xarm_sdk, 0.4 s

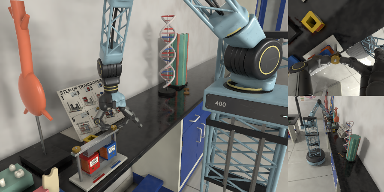R 273 -477 157, 0 0 -100, -79 61 0, 22, tips 0 -25 156, 30 116 164, 0 19 159, -30 116 164. Base. Camera 839 98 594, -76 -55 -34, -58 82 -2
arm.set_servo_cartesian([272.6, -477.3, 156.8, 180.0, 0.1, -127.4])
arm.set_gripper_position(120)
arm.move_thumb(0.0, -25.4, 156.3)
arm.move_index(30.3, 116.5, 163.6)
arm.move_middle(0.0, 19.4, 158.6)
arm.move_ring(-30.3, 116.0, 164.0)
base.move(0.0, 0.0, 0.0)

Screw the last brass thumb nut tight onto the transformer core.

arm.set_servo_cartesian([272.8, -477.4, 157.9, 180.0, 0.1, -141.6])
arm.set_gripper_position(34)
arm.move_thumb(0.0, -11.8, 150.6)
arm.move_index(30.3, 103.6, 172.2)
arm.move_middle(0.0, -2.3, 146.9)
arm.move_ring(-30.3, 103.4, 172.5)
